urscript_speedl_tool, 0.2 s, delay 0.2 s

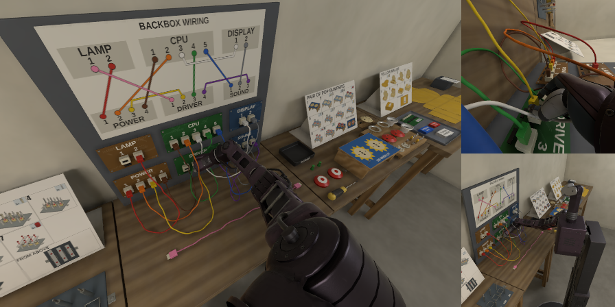R -142 610 557, -39 75 54, -83 -3 -56, 4, tips 17 30 104, 12 56 106, 6 38 53, -9 36 47, -18 35 43. Base. Head -47 43. Camera 1577, 0 68 73, 100 0 0

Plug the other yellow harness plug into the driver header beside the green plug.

speedl(in_tool([0.020, 0.002, -0.019, 0.00, 0.00, 0.00]), a=5)
rq_move(255)
set_thumb([-0.007, -0.048, 0.023])
set_index([-0.008, 0.045, 0.024])
set_middle([0.000, 0.000, 0.000])
set_ring([0.000, 0.000, 0.000])
set_little([0.000, 0.000, 0.000])
set_base([0.000, 0.000, 0.00])
set_head([0.00, 0.00])
